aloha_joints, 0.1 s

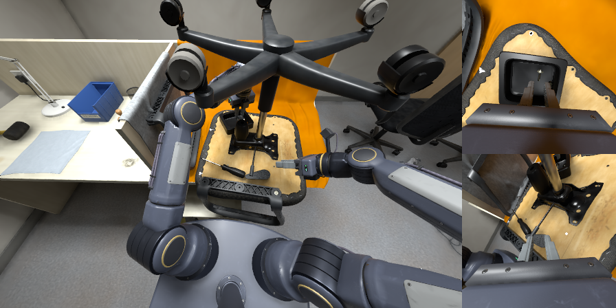R joints -59 -13 -57 131 24 38 -51, 351 -123 193, 32 70 -64, 59 -68 -44, 23. L joints -13 64 22 38 -44 87 -119, 655 61 136, 10 8 -99, 54 -84 -1, 20. Torso joints 395. Base. Head 9 54. Camera 44 10 649, 57 9 -81, 15 -99 0
[-0.225, 1.110, 0.377, 0.665, -0.769, 1.513, -2.084, 0.19, -1.023, -0.230, -1.002, 2.289, 0.423, 0.666, -0.891, 0.21, 0.395, 0.000, 0.000, 0.000, 0.151, 0.951]

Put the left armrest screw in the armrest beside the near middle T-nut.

[-0.199, 1.113, 0.385, 0.714, -0.771, 1.458, -2.119, 0.19, -1.023, -0.230, -1.002, 2.289, 0.423, 0.666, -0.891, 0.21, 0.395, 0.000, 0.000, 0.000, 0.149, 0.951]
